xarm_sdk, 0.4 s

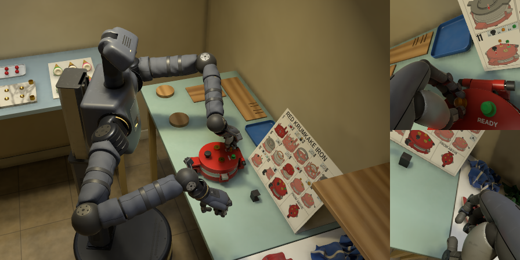R 450 -398 182, 0 1 -100, 98 18 0, 12, tips 18 28 107, 17 66 108, 7 43 74, -10 40 66, -21 39 59. L 522 21 94, 0 -1 -100, -61 -79 0, 8, tips 14 -34 124, 24 -57 126, 6 -57 125, -10 -43 56, -22 -42 51. Base. Camera 373 -1249 1295, 0 75 -66, 100 4 4
right.set_servo_cartesian([450.4, -397.5, 182.2, 180.0, -0.4, 100.2])
right.set_gripper_position(108)
right.move_thumb(17.6, 27.6, 106.6)
right.move_index(17.5, 66.3, 108.0)
right.move_middle(6.6, 43.4, 74.0)
right.move_ring(-10.3, 40.2, 65.8)
right.move_little(-21.5, 38.6, 59.3)
left.set_servo_cartesian([522.5, 21.3, 93.6, 179.9, -0.4, -37.7])
left.set_gripper_position(71)
left.move_thumb(14.0, -33.9, 124.2)
left.move_index(24.4, -57.2, 126.0)
left.move_middle(5.5, -56.7, 125.0)
left.move_ring(-10.0, -43.2, 56.0)
left.move_little(-21.8, -41.8, 51.2)
base.move(0.0, 0.0, 0.0)

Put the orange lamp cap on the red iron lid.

right.set_servo_cartesian([450.6, -397.8, 182.0, 180.0, -0.4, 100.2])
right.set_gripper_position(111)
right.move_thumb(17.6, 26.9, 106.7)
right.move_index(18.1, 67.1, 108.0)
right.move_middle(6.6, 43.2, 73.3)
right.move_ring(-9.9, 39.9, 65.5)
right.move_little(-21.1, 38.5, 58.6)
left.set_servo_cartesian([522.5, 20.7, 92.7, 179.8, -0.3, -37.7])
left.set_gripper_position(154)
left.move_thumb(13.8, -29.1, 124.3)
left.move_index(23.4, -62.1, 126.2)
left.move_middle(5.5, -61.4, 125.0)
left.move_ring(-10.1, -43.5, 55.9)
left.move_little(-21.3, -41.5, 51.5)
